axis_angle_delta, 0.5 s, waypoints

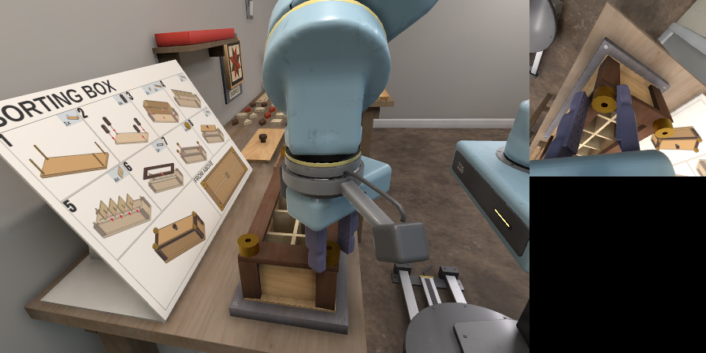R 452 341 83, -1 1 -100, 66 75 0, 32. Base. Camera 443 574 297, 23 -86 -46, -97 -22 -7

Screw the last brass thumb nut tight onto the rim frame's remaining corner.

position: -1.5 0.2 0.0; rotation: 0.01 -0.01 1.00 64.2
base: 0.0 0.0 0.0
